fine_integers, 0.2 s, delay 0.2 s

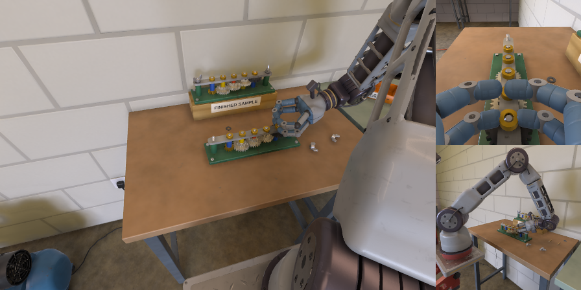R 706 -118 84, 1 93 -36, 100 -1 2, 1, tips 18 -13 128, 18 4 126, -18 15 130, -18 -15 130. Base. Head -15 48. Camera 300 169 497, 65 -18 -74, -26 -97 0
70587,-11833,8411,-14769,-14887,-10296,132,1822,-1294,12755,1842,437,12569,-1842,1504,13019,-1842,-1503,13017,0,0,0,-2647,8290

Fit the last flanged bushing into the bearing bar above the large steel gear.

70582,-11806,8303,-14775,-14891,-10290,1642,1822,-1994,12955,1842,1637,12969,-1842,1604,12918,-1842,-1602,12919,0,10,0,-2650,8290
